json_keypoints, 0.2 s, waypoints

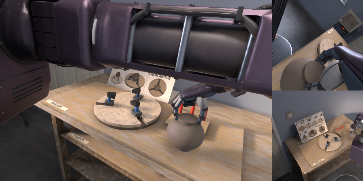R 260 -401 981, 0 0 -100, 18 98 0, 49, tips 12 9 105, 20 70 105, 5 71 105, -8 34 48, -18 35 43. Base. Camera -180 -327 1239, 90 18 -40, 21 -98 5
{"arm": {"points": [259.4, -401.0, 1101.2, 253.2, -435.5, 981.3, 265.8, -367.3, 981.1], "thumb": [12.5, 8.6, 104.5], "index": [20.3, 70.4, 105.4], "middle": [5.3, 70.7, 105.3], "ring": [-8.0, 34.2, 48.1], "little": [-18.0, 34.6, 43.2]}, "base": [0.0, 0.0, 0.000]}

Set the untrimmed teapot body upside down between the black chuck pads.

{"arm": {"points": [259.4, -401.2, 1102.1, 254.5, -428.4, 982.1, 264.5, -374.7, 982.0], "thumb": [13.9, 32.3, 100.5], "index": [19.0, 58.9, 104.5], "middle": [5.2, 57.7, 102.5], "ring": [-8.0, 35.1, 47.4], "little": [-17.9, 35.0, 42.8]}, "base": [0.0, -0.1, 0.000]}
